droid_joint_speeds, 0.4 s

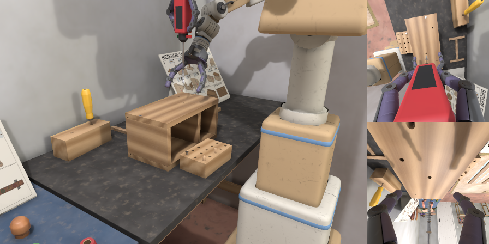R joints 71 11 -103 80 -34 1 -26, 378 56 204, 0 64 -77, -100 1 1, 110, tips 0 -63 146, 0 63 147. L joints 119 -2 -112 91 -68 27 -6, 378 64 391, 2 2 -100, 99 -14 2, 34, tips 0 23 144, 0 -28 145. Torso joints 678. Base. Camera -139 830 430, 52 -78 -36, -83 -56 0

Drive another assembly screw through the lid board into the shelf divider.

[-0.02, 0.04, -0.01, 0.02, 0.02, 0.01, -0.03, 0.13, 0.000, 0.000, 0.000, 0.000, 0.000, 0.000, -0.09, -0.02, -0.03, 0.01, 0.04, -0.09, 0.03, 0.84, 0.000, 0.000, 0.000, 0.000, 0.000, 0.000, 0.000, 0.000, 0.000, 0.000]
